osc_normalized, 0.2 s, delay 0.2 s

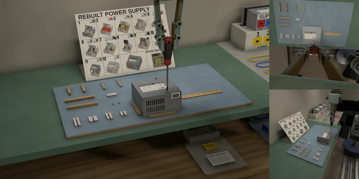R 897 -97 289, 1 0 -100, -97 -26 -1, 30. Base. Camera 914 1263 816, 7 -89 -46, -100 -6 -3

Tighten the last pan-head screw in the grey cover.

[0.007, 0.004, -0.001, -0.001, 0.000, 0.482, 0.76, 0.000, 0.000, 0.000]
